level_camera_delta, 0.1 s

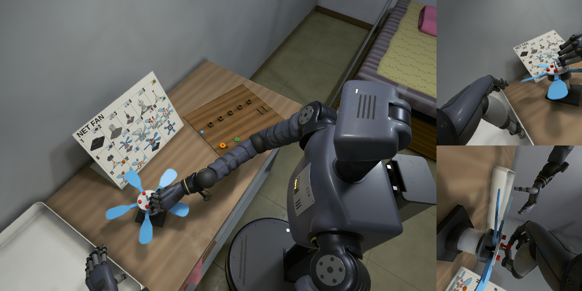R -204 940 405, -88 39 28, -34 -10 -93, 2, tips 18 34 106, 18 57 108, 7 44 67, -10 42 59, -22 40 54. L -292 937 182, -10 82 56, 60 50 -62, 96, tips 15 12 123, 21 -106 124, 4 -106 125, -13 -107 122, -28 -104 102. Base. Camera 1088, 4 82 57, 100 -5 0

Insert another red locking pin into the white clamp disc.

R501500499501500500498t500502499i500498499m500500500r500500500l500500500 L500500500 B500500500
